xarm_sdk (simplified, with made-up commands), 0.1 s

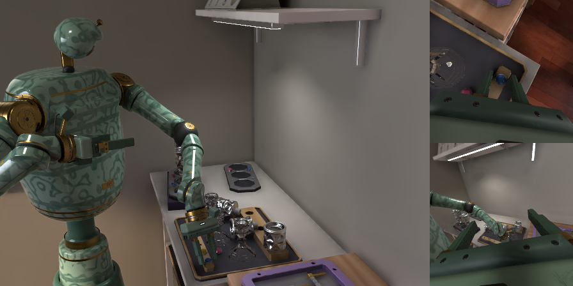R 393 -239 459, 39 92 -8, 92 -38 12, 110. L 530 -31 35, 38 -26 -89, -55 -84 1, 36. Base. Camera 1095 -1107 784, -42 86 -30, 90 43 -3
right.set_servo_cartesian([393.3, -239.2, 459.3, 125.6, -81.6, 121.7])
right.set_gripper_position(850)
left.set_servo_cartesian([530.4, -31.5, 35.4, 179.5, -27.5, -33.0])
left.set_gripper_position(281)
base.move(0.0, 0.0, 0.0)

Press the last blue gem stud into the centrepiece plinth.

left.set_servo_cartesian([530.0, -31.6, 35.5, 179.4, -27.5, -33.0])
left.set_gripper_position(3)
base.move(-0.1, 0.0, 0.0)
